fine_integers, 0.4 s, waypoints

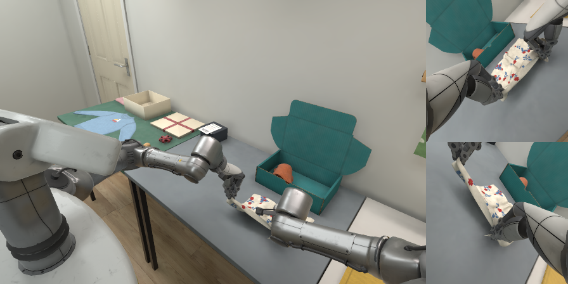R 601 -100 44, -11 -6 -99, 86 49 -13, 0, tips 18 49 135, 27 56 136, 7 54 136, -12 48 130. L 587 90 105, -9 2 -100, -96 25 9, 0, tips 18 -47 134, 27 -54 136, 5 -46 132, -11 -51 131. Base. Camera 52 -313 724, 63 58 -51, 68 -73 1
60093,-10041,4430,-15423,-26557,1670,0,1825,4932,13490,2741,5553,13616,683,5381,13617,-1165,4783,12996,58708,8985,10545,18898,-24320,-1113,0,1800,-4714,13380,2689,-5391,13568,484,-4602,13189,-1147,-5104,13076,0,0,0

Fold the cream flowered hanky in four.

58591,-10139,2822,-15390,-26543,1908,0,2219,8339,11800,2022,3480,12655,570,4344,13012,-1154,4673,12939,54391,9222,6368,18629,-24181,-1604,52,2195,-7694,11800,1890,-3386,12565,508,-4288,12966,-1145,-5207,13082,4,-3,1
